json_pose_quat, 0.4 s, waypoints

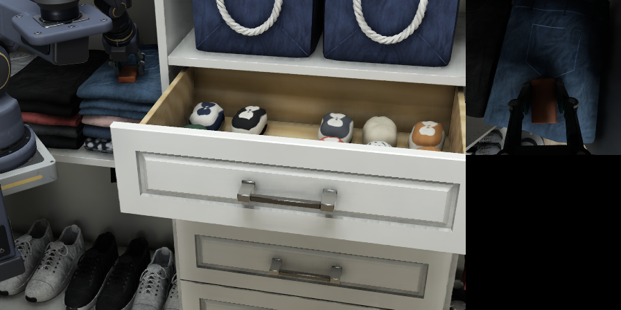R 507 416 897, 29 46 -84, 85 -53 0, 39. Camera -36 -956 1486, 44 75 -49, 85 -52 -2
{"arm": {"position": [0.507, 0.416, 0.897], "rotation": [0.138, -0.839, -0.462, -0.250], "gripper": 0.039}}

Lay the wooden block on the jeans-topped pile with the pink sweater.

{"arm": {"position": [0.507, 0.416, 0.896], "rotation": [0.139, -0.839, -0.462, -0.250], "gripper": 0.060}}
